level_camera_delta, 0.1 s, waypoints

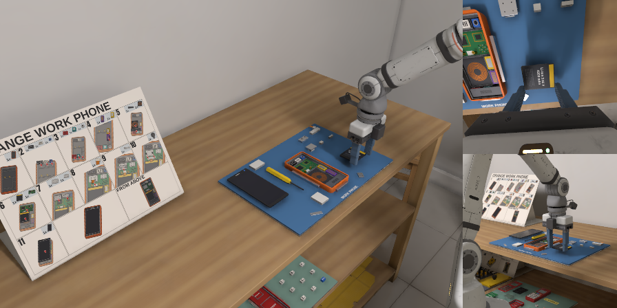R 370 733 1034, 0 100 0, 73 0 69, 62. Camera 775, 0 58 82, 100 0 0

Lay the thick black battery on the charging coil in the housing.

R460489484496432497498
